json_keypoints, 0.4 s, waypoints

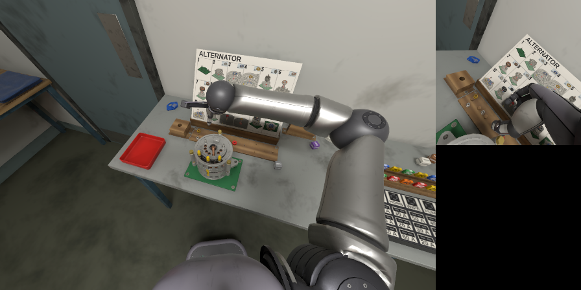R 536 -23 210, 5 19 -98, 98 -22 1, 24, tips 13 14 105, 13 65 106, 5 36 62, -9 33 55. Base. Head -6 54. Camera 123 -12 613, 58 -5 -81, -10 -100 0
{"arm": {"points": [530.3, -46.6, 327.1, 514.9, -18.5, 209.3, 558.1, -28.3, 209.7], "thumb": [12.7, 13.9, 104.7], "index": [12.9, 65.0, 105.5], "middle": [5.3, 36.4, 62.1], "ring": [-8.6, 33.4, 55.5]}, "base": [0.0, 0.0, 0.000], "head": [-0.098, 0.949]}

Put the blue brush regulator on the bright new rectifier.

{"arm": {"points": [530.0, -45.1, 327.2, 514.6, -17.2, 209.4, 557.7, -27.0, 209.8], "thumb": [13.0, 14.7, 104.2], "index": [13.1, 64.4, 105.3], "middle": [5.3, 36.9, 61.9], "ring": [-8.6, 33.3, 55.5]}, "base": [28.4, 94.2, -0.073], "head": [-0.097, 0.948]}
